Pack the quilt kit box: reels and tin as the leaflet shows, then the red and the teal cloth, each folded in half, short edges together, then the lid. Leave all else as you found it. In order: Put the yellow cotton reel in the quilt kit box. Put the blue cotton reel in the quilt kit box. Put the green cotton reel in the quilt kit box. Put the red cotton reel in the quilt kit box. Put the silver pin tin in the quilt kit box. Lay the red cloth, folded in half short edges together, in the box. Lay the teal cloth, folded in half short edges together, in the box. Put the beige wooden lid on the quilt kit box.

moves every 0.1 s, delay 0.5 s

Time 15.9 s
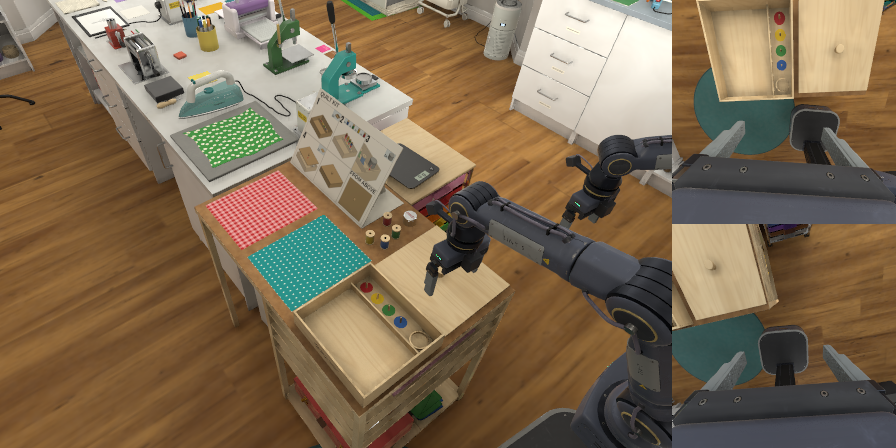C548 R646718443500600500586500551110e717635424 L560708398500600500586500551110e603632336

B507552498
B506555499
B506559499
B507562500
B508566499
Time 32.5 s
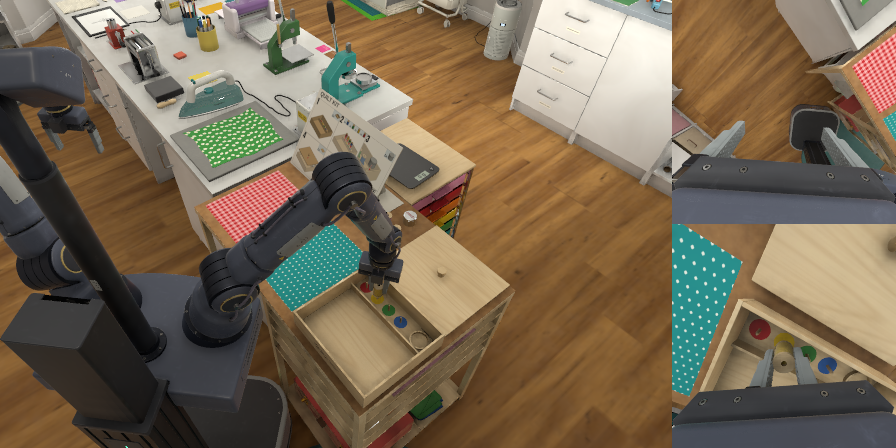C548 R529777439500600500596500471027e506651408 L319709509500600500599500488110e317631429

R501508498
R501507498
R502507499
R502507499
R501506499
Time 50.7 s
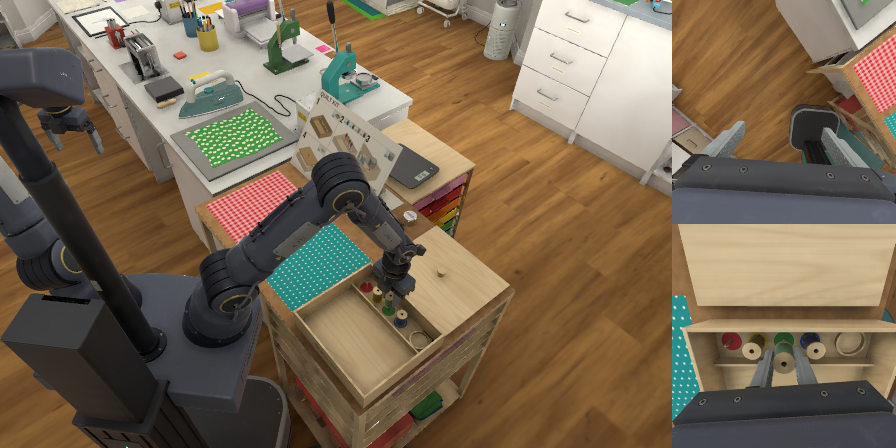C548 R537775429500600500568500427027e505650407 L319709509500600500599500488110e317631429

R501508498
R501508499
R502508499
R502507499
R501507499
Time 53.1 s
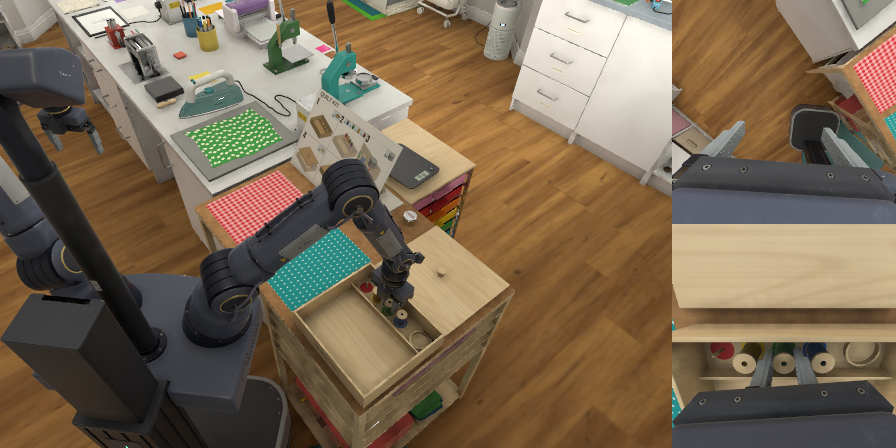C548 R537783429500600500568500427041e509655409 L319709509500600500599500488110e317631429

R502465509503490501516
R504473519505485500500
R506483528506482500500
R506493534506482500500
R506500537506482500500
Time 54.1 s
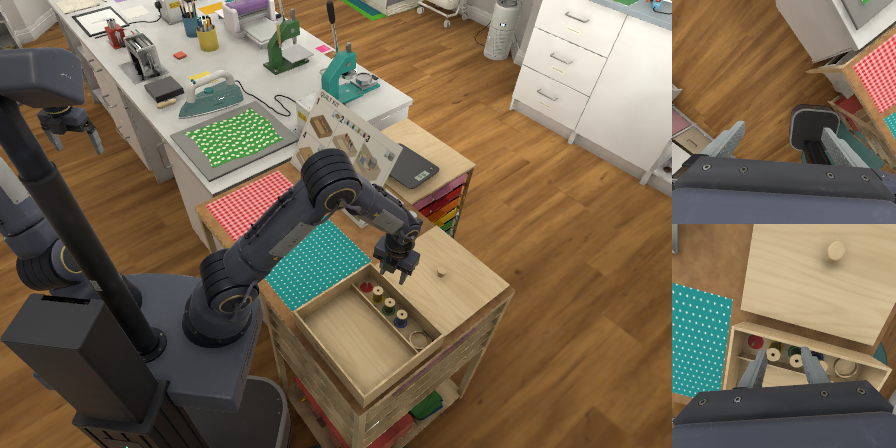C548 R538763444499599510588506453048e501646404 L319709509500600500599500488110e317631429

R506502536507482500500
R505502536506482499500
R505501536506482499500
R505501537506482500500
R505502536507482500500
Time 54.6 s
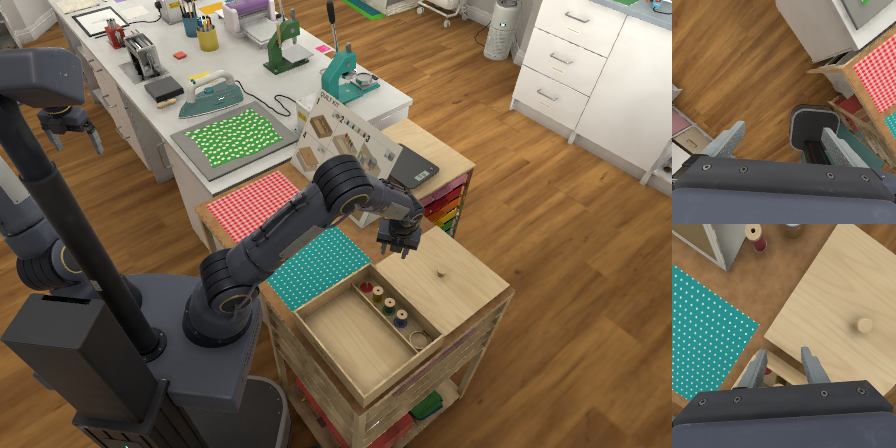C548 R540763464495598520599509485048e507652408 L319709509500600500599500488110e317631429

R504502537507482499500
R504503537507481499500
R504504537506482499500
R504508534506482500500
R502512534506482500500
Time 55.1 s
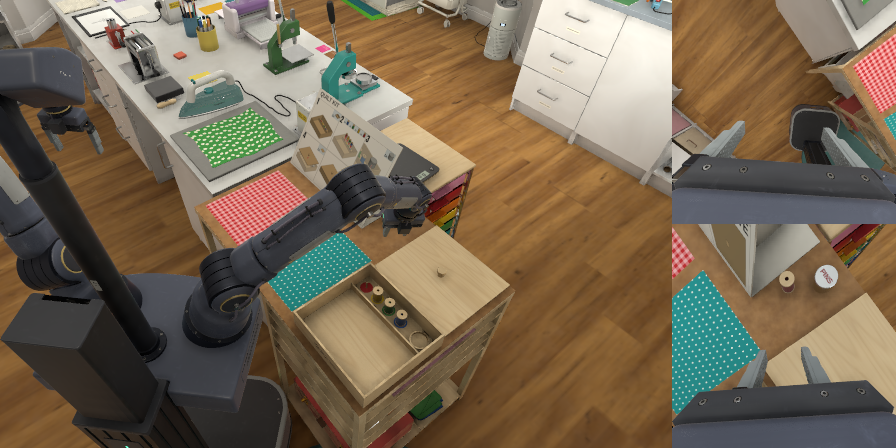C548 R543763484487595528598508518048e514663413 L319709509500600500599500488110e317631429

R501517530506483500500
R499522524505486499500
R500521514504491499500
R500512506
hold
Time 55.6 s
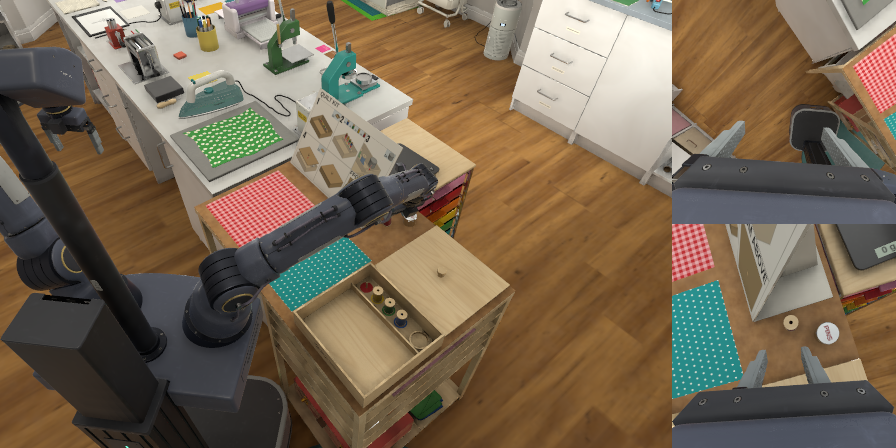C548 R544766502478592532587503550048e518678423 L319709509500600500599500488110e317631429

hold
hold
R499508501
R497515504
R494520506
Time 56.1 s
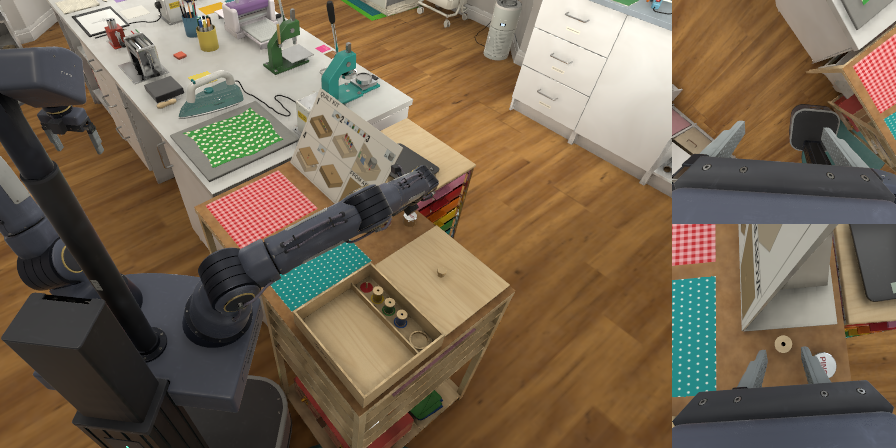C548 R543773510474591534579500562048e519689429 L319709509500600500599500488110e317631429

R494520506
R494520506
R495517505
R497511503
hold
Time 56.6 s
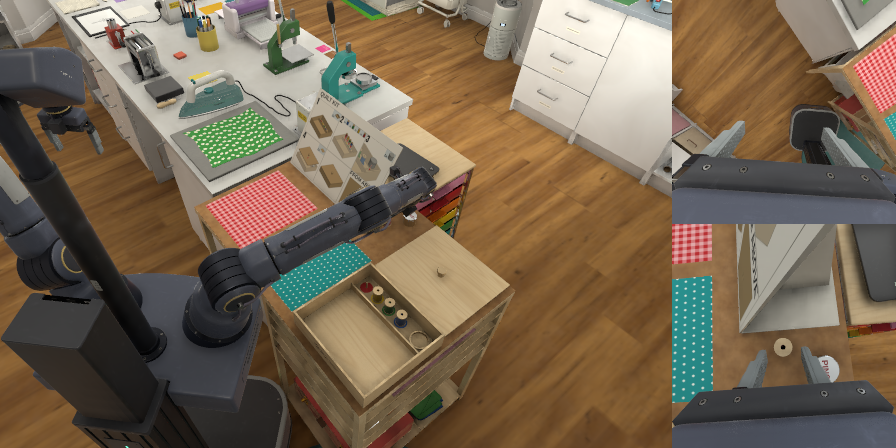C548 R542777512474590534579500562048e519692430 L319709509500600500599500488110e317631429

hold
R501501498500500500460
R501501498500500500460
R501501499500500500460
hold
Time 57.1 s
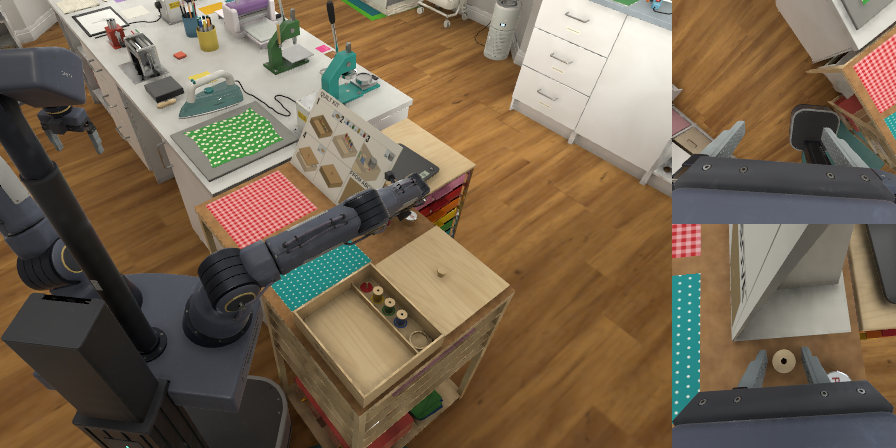C548 R540784514474591534579500562048e518696433 L319709509500600500599500488110e317631429

hold
R500502498500500500467
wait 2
R501499498
R501487498
R501472498
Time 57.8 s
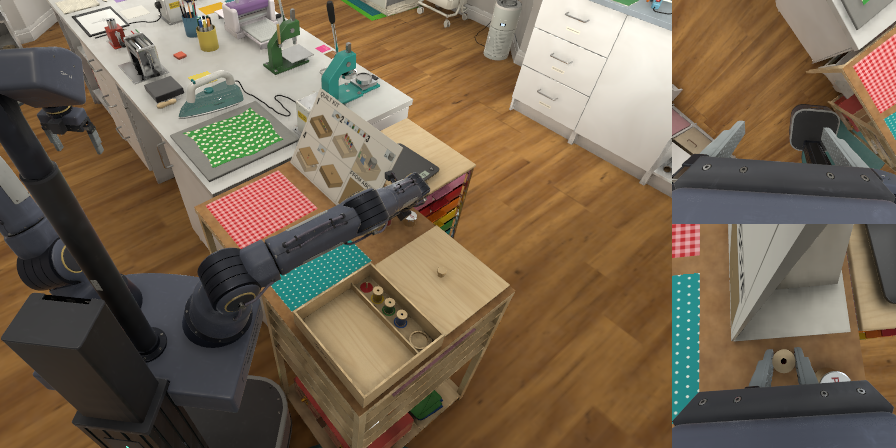C548 R540784514474591534579499562028e518696433 L319709509500600500599500488110e317631429

R499458495500502500500
R497453488500504501500
R494460473500507501500e496457477
R490472459500508501500
R487487450500509501500
R486496448500509501500
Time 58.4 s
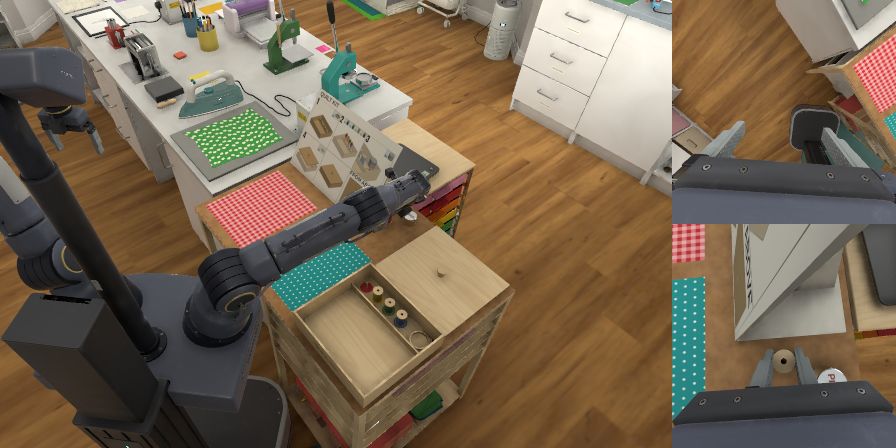C548 R540776514475591534579499561028e518688431 L319709509500600500599500488110e317631429

R485501446500509501500
R485502447500508500500
R486502445500509500500
R486501445500509501500
R486501446500509501500
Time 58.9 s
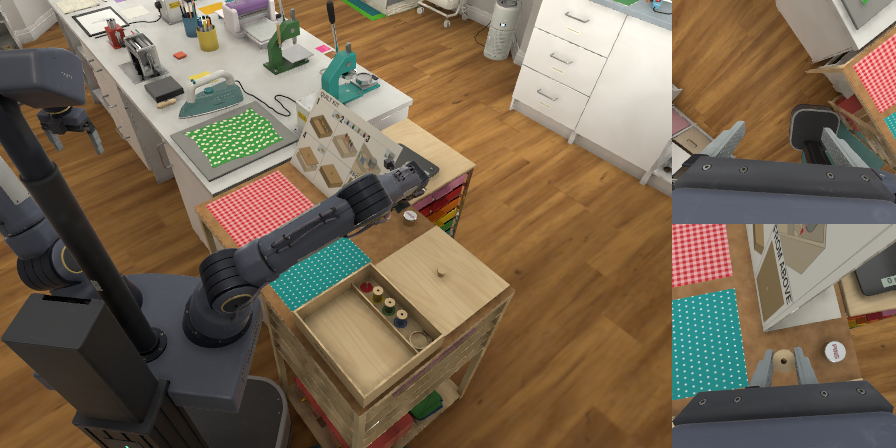C548 R535761497479591537587500550028e516666412 L319709509500600500599500488110e317631429

R486504447500508501500
R487514450500508500500
R489525456500508500500
R494532472500506501500
R498533486
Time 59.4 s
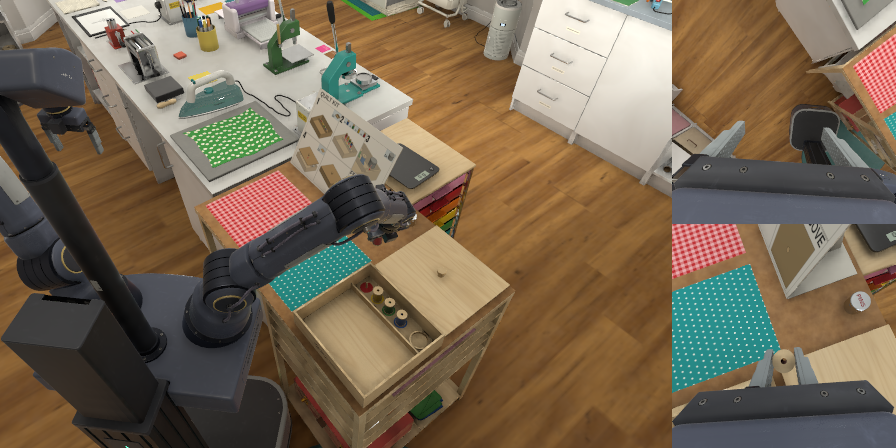C548 R527761470485590540594499535028e508652394 L319709509500600500599500488110e317631429

R500522495
R500509498499500500500
hold
hold
R501502498
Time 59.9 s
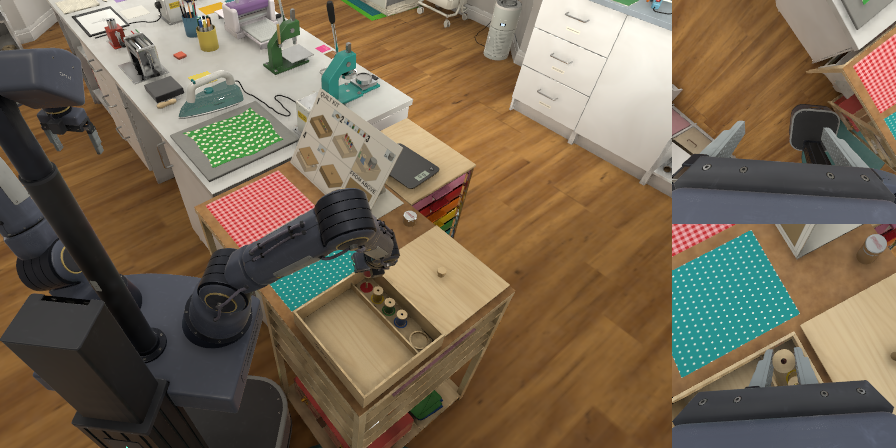C548 R521771450490590542597500523028e510655384 L319709509500600500599500488110e317631429

R501503499
R501505499
R501506499
R501507499
R501508498
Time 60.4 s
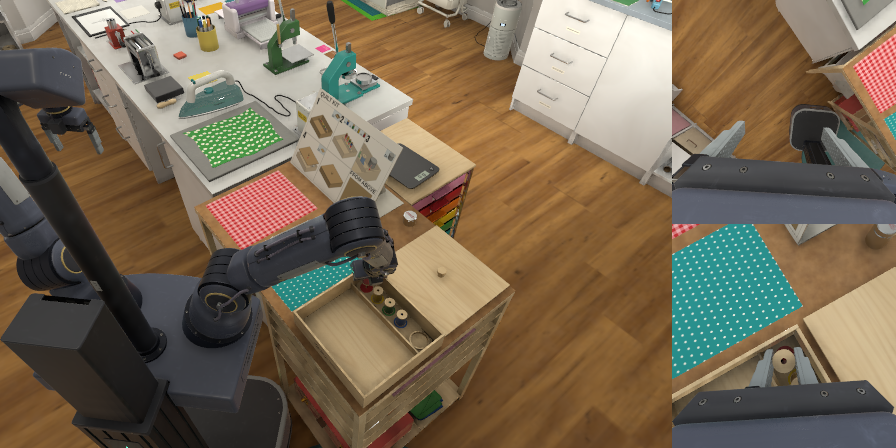C548 R521774449490591541597500523028e511656385 L319709509500600500599500488110e317631429

R501508498
R501508498
R501507498
R501507498
R501507499
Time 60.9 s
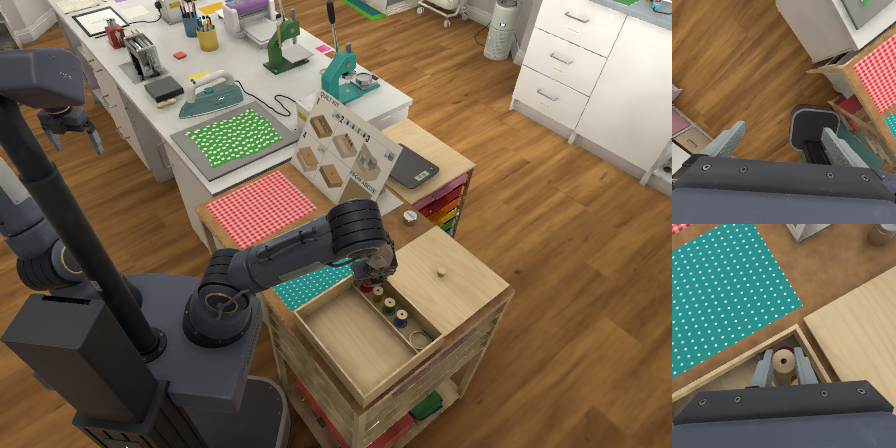C548 R521776450490591541597500523028e513658385 L319709509500600500599500488110e317631429

R501508499
R501508498
R501507498
R501507498
hold
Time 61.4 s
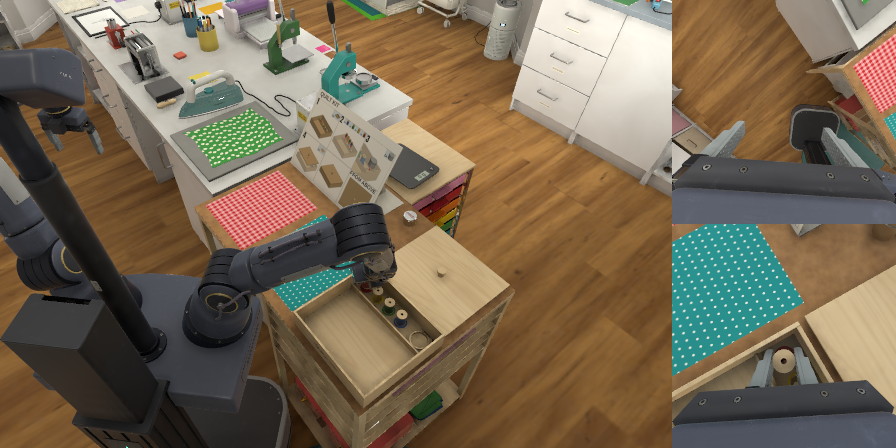C548 R521780450490591541597500523028e514660386 L319709509500600500599500488110e317631429

R501503498
R501501498 L501501498
hold
hold
hold
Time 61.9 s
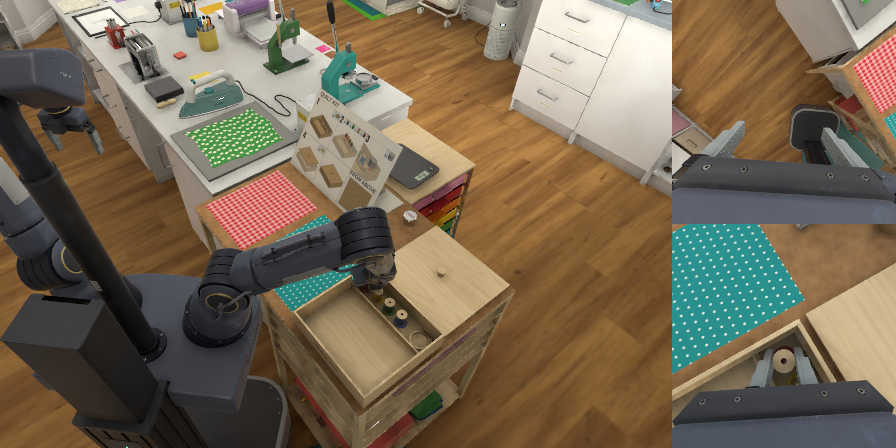C548 R521782450490591541597500523028e516663386 L319709509500600500599500488110e317631429

hold
hold
R501501499500500500514
R501501499500500500504
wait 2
R501494498
R501481498
R502467500500501500500
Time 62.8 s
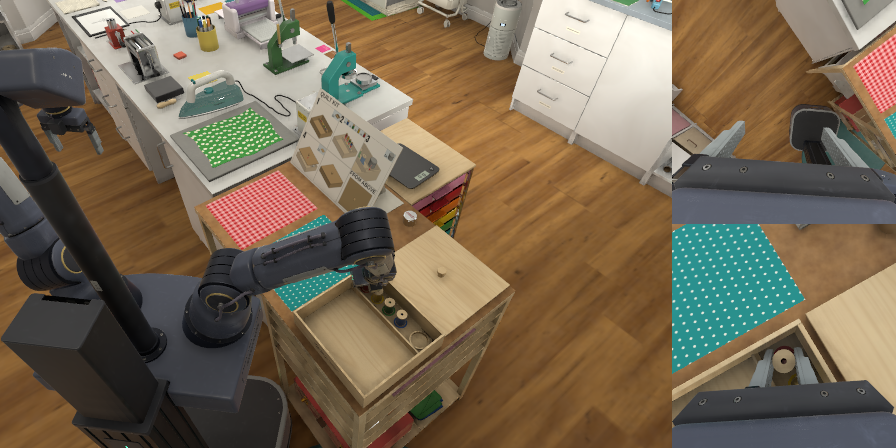C548 R521782450491591541597500523028e516662386 L319710509500600500599500488110e317631429

R504457505500502500500
R511460515500504500530
R520474529501506501500
R528489540501507501500
R530499544500507501500
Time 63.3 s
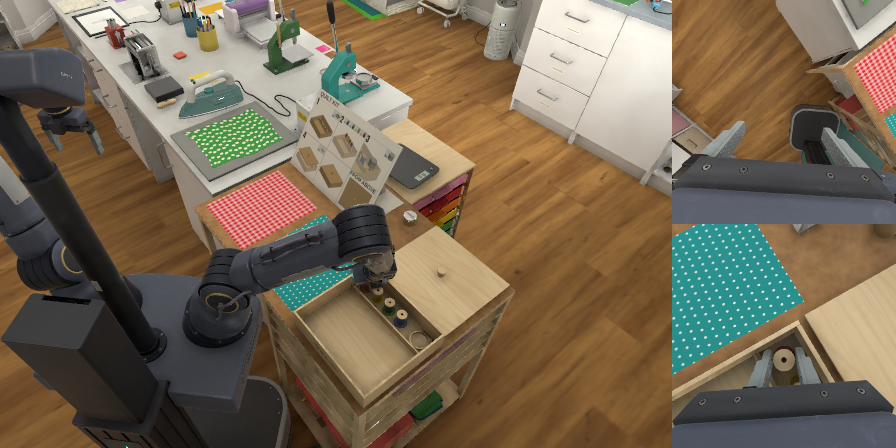C548 R521777450491591541597500522032e511656385 L319709509500600500599500488110e317631429

R531502545500507500500
R530502543500507500500
R530502544500507499500
R529503543500507499500
R530504544500507500500
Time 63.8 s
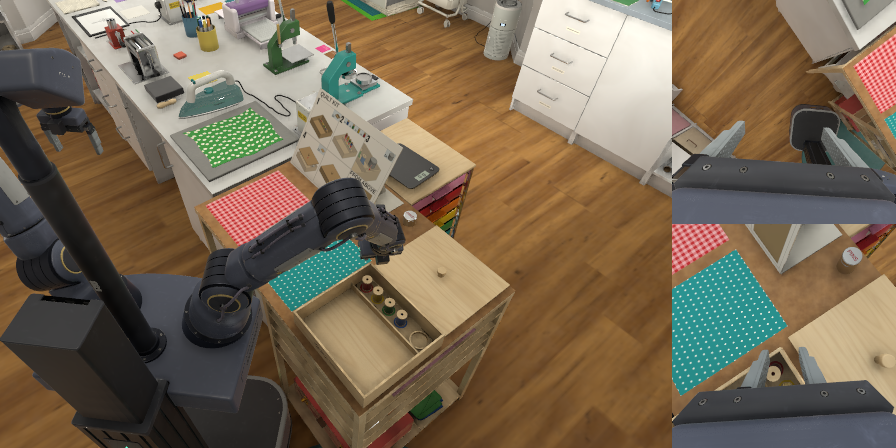C548 R530763463494590542599500513056e508652395 L319710509500600500599500488110e317631429

R531505545500507500500
R530508544500507499500
R528514543501507499500
R523520537501506500500
R516526526500505500500
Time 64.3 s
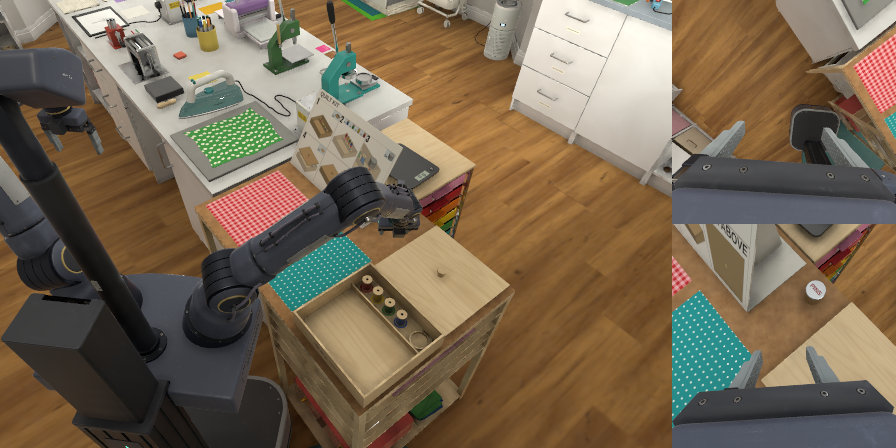C548 R545763486499591542600500501062e513661412 L319710509500600500599500488110e317631429

R510522514
R505512505
R502504499501501500500
hold
hold
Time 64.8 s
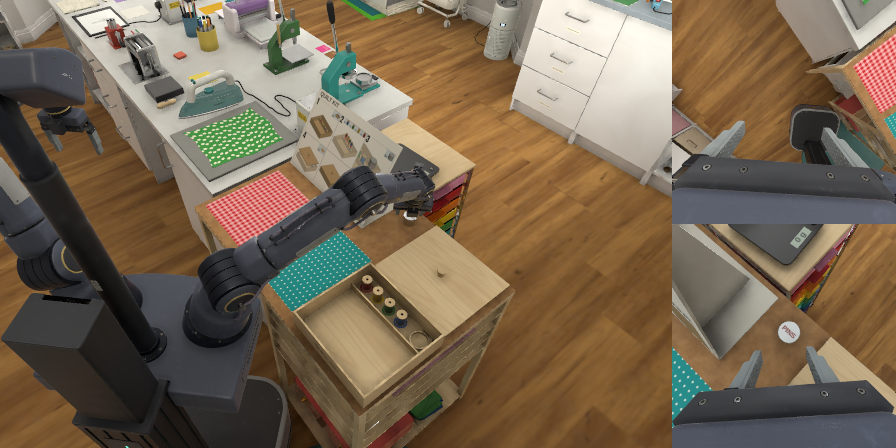C548 R558769508504591542599501490062e515678429 L319710509500600500599500488110e317631429

R502508502
R502515505
R502520507
R502521507
R501520507
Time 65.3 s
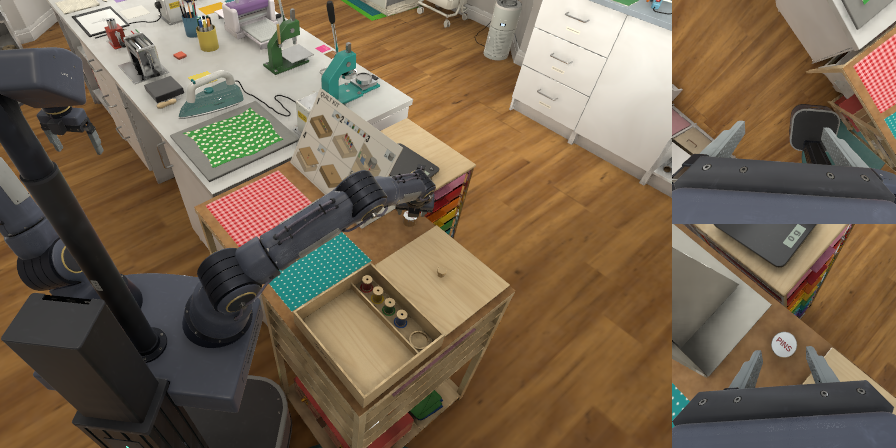C548 R559774511505591542599500488062e516681431 L318710509500600500599500488110e317631429

R501518507
R501511504
hold
hold
R501501498500500500460
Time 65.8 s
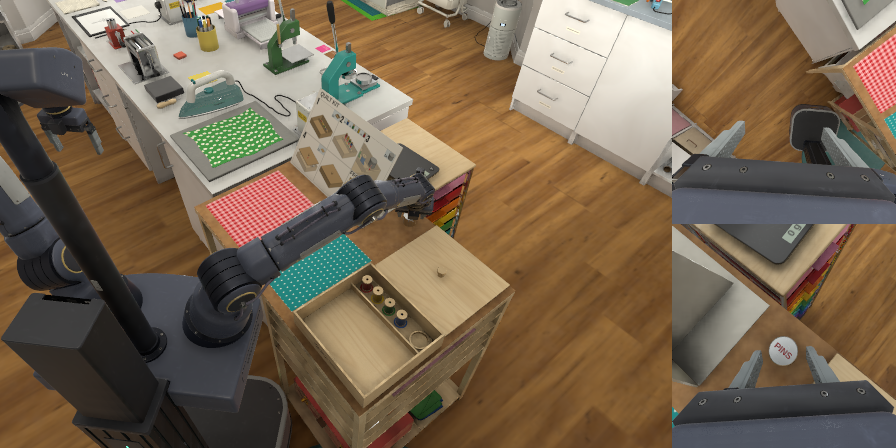C548 R560781514505591542599500488062e516689435 L319710509500600500599500488110e317631429

R501501498500500500460
R501501498500500500460
R501501499500500500460
R501502499500500500460
R500502499500500500490
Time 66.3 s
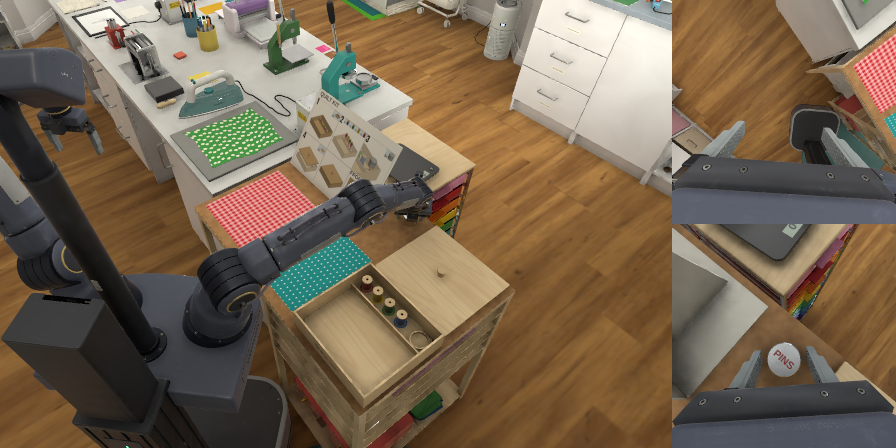C548 R560785516505591542599500488062e516692436 L319710509500600500599500488110e317631429

R500499499500500500490
R500487498500500500490
R501472498
R501458494500502500500
R501452488500505501500
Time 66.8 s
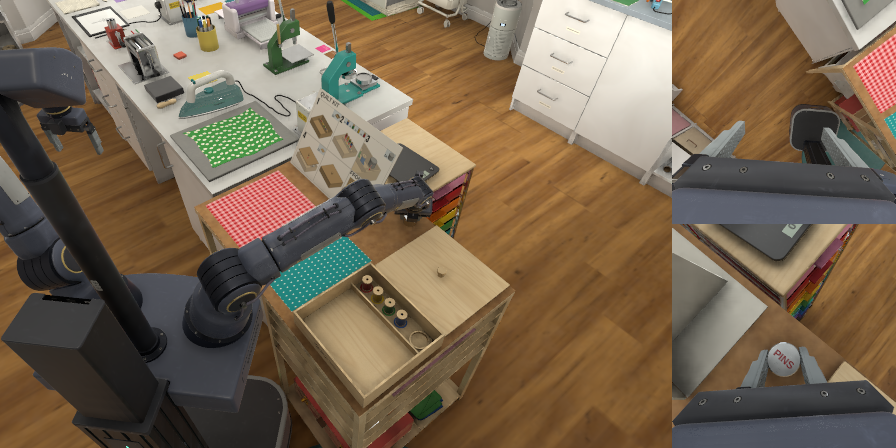C548 R560784516506591542599500488042e516692436 L319710509500600500599500488110e317631429

R500459474500508501500
R500470459500509501500
R499486448500510500500
R499496444500510500500
R499502443500510501500
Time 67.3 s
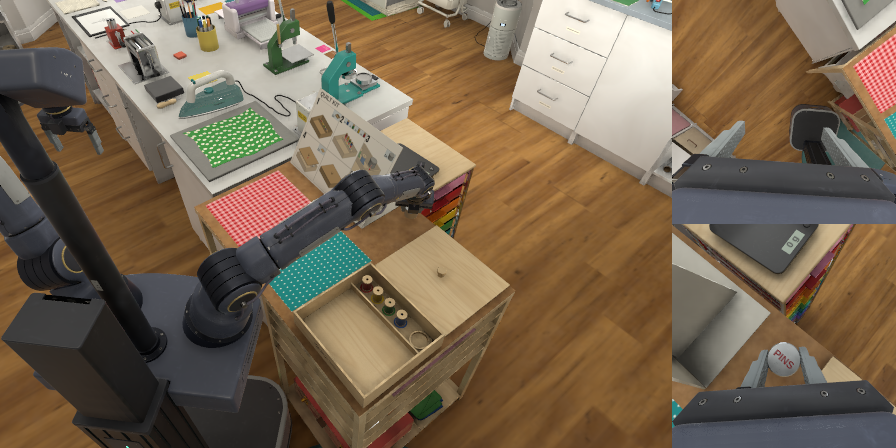C548 R560769514507591542599499484042e514679433 L319710509500600500599500488110e317631429

R500502443500510501500
R499502442500510501500
R499501443500510500500
R499502442500510500500
R499502443500510501500
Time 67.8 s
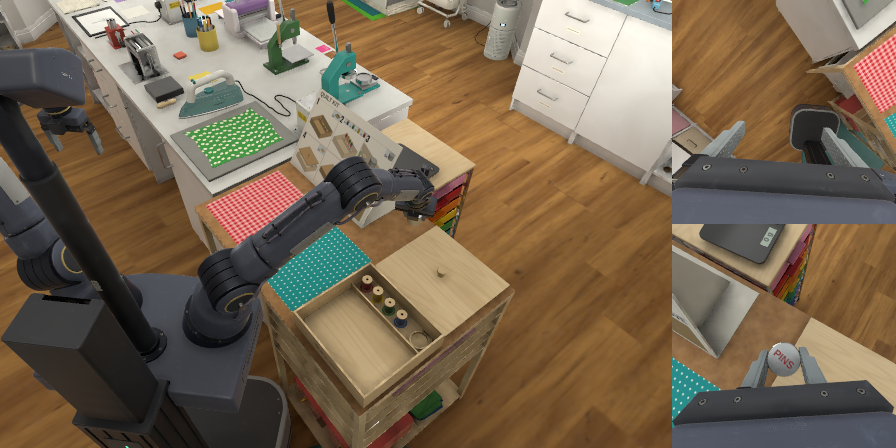C548 R559761490514590540595500468042e511661417 L319710509500600500599500488110e317631429

R499503442500510501500
R499503443500510501500
R499502442500510500500
R499502442500510500500
R498502442500510500500
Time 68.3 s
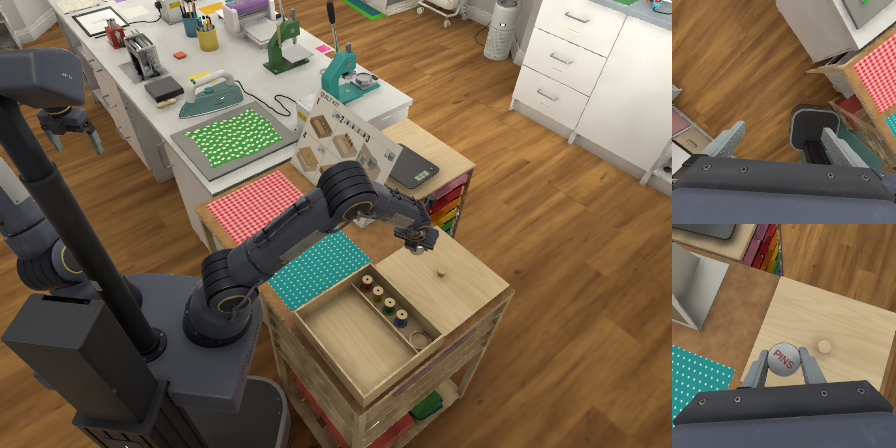C548 R558761461521590537587500451042e507651402 L319710509500600500599500488110e317631429

R498503442500511501500
R498504442500510501500
R499508444500510500500
R499521453500510500500
R500535465500509500500
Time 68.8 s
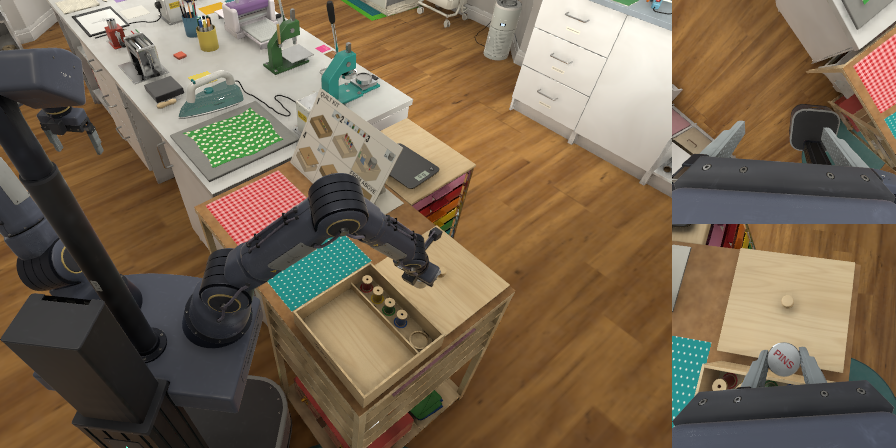C548 R557761432528590533577500436042e503646387 L319710509500600500599500488110e317631429

R500541480500506501500
R500537492500503500500
R500524498499501500500
hold
hold
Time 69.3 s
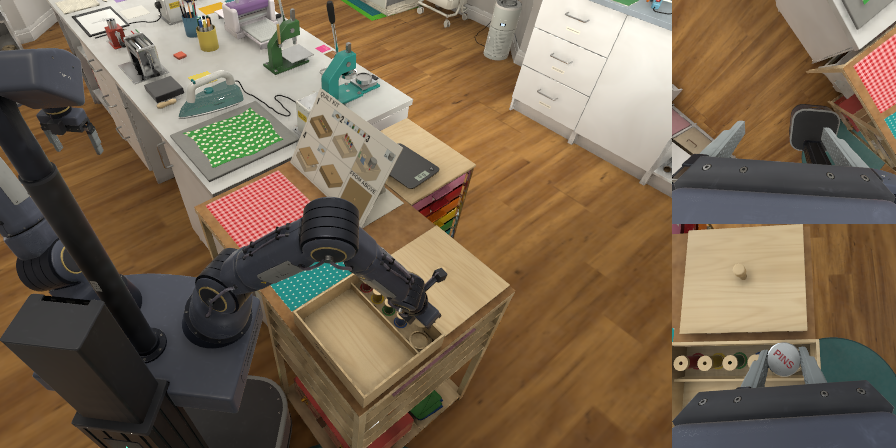C548 R556768407533590528564500423042e502650372 L318710509500600500599500488110e317631429

hold
hold
R502504499
R502506499
R502507499
